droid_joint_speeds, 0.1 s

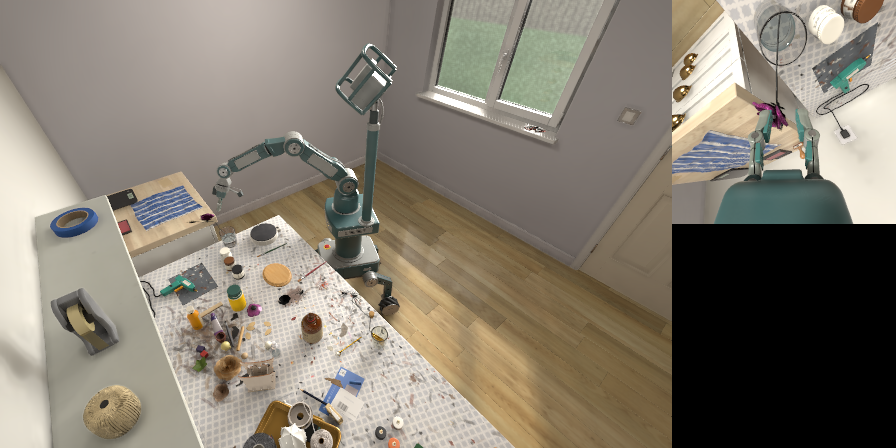R joints 0 41 72 21 47 -8, 701 51 220, 35 26 -90, 1 96 28, 26. Base. Camera 361 1421 1210, -15 -74 -65, -98 20 0

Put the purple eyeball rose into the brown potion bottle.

[-0.01, 0.20, -0.15, 0.01, 0.00, 0.00, 0.63, 0.000, 0.000, 0.00]
